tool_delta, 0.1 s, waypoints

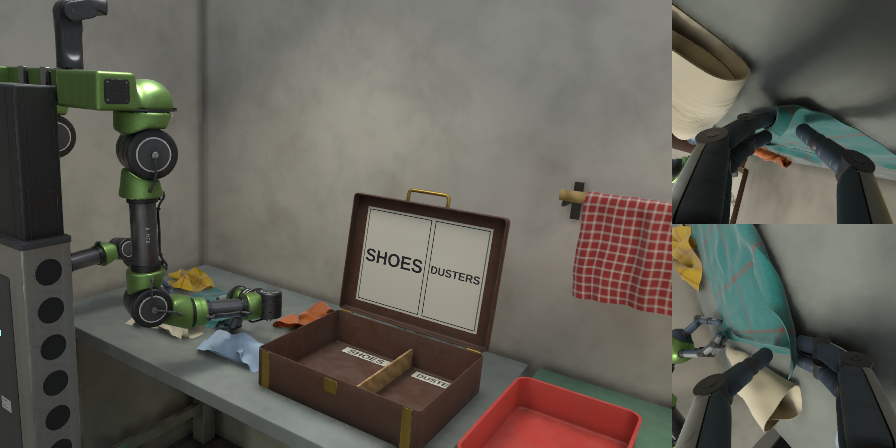R -317 720 1690, -54 71 45, 55 70 -45, 24, tips 0 -21 145, 12 20 147, -12 20 146. L -510 722 1833, 65 73 -20, 6 21 98, 24, tips 0 22 145, 12 -19 146, -12 -20 146. Base. Camera 1532, 1 23 97, 100 -5 0

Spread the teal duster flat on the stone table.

R501500500501500500502t500499500i500501500m500501500 L500500500500500499502t500500500i500497500m500498501 B500500500
